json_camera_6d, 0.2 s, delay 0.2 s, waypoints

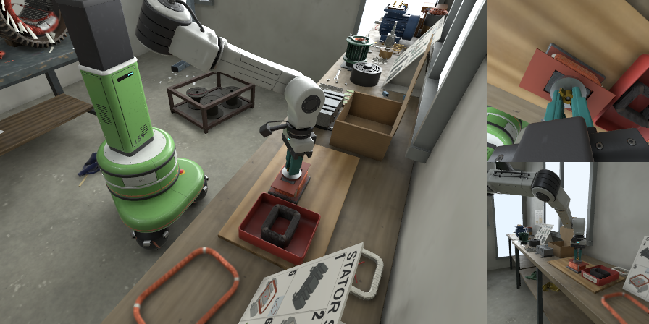R 140 17 818, -2 76 65, 24 64 -73, 16. Base. Camera 636, 1 -76 -65
{"arm": {"position": [0.140, 0.017, 0.818], "rotation": [0.971, -0.144, 0.193, 0.240, 0.639, -0.731], "gripper": 0.016}, "base": [0.000, 0.000, 0.000]}

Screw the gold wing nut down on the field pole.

{"arm": {"position": [0.141, 0.017, 0.818], "rotation": [0.802, 0.398, -0.445, -0.597, 0.516, -0.614], "gripper": 0.000}, "base": [0.000, 0.000, 0.000]}
